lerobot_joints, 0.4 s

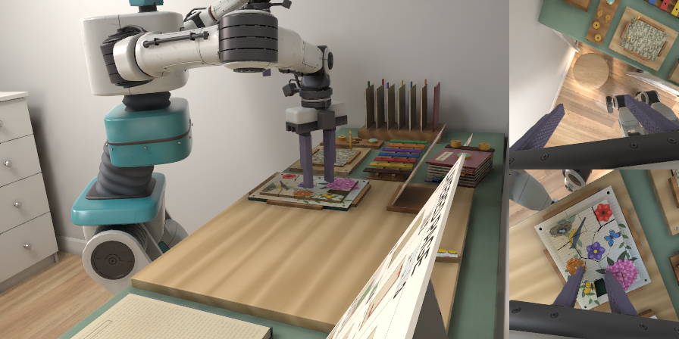R joints 98 49 -106 113 -89 78 -50, 419 -210 857, 0 0 -100, 92 39 0, 45. L joints 111 69 -84 113 -72 111 -132, 370 329 1054, 0 0 -100, 0 -100 0, 128. Torso joints 327. Base. Camera 208 -1203 1203, 7 95 -30, 99 -9 -7
{"right_j1.pos": 97.8, "right_j2.pos": 49.0, "right_j3.pos": -106.2, "right_j4.pos": 112.5, "right_j5.pos": -89.2, "right_j6.pos": 78.4, "right_j7.pos": -50.2, "right_grip.pos": 35, "left_j1.pos": 111.4, "left_j2.pos": 69.0, "left_j3.pos": -83.8, "left_j4.pos": 113.4, "left_j5.pos": -71.6, "left_j6.pos": 110.6, "left_j7.pos": -131.8, "left_grip.pos": 100, "t1.pos": 326.9, "forward.pos": 0.0, "left.pos": 0.0, "turn_left.pos": 0.0}

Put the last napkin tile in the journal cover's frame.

{"right_j1.pos": 98.4, "right_j2.pos": 57.6, "right_j3.pos": -105.5, "right_j4.pos": 105.0, "right_j5.pos": -87.7, "right_j6.pos": 80.8, "right_j7.pos": -73.4, "right_grip.pos": 35, "left_j1.pos": 111.1, "left_j2.pos": 69.3, "left_j3.pos": -83.9, "left_j4.pos": 113.7, "left_j5.pos": -71.9, "left_j6.pos": 110.2, "left_j7.pos": -131.9, "left_grip.pos": 100, "t1.pos": 330.1, "forward.pos": -0.2, "left.pos": 0.0, "turn_left.pos": 0.0}
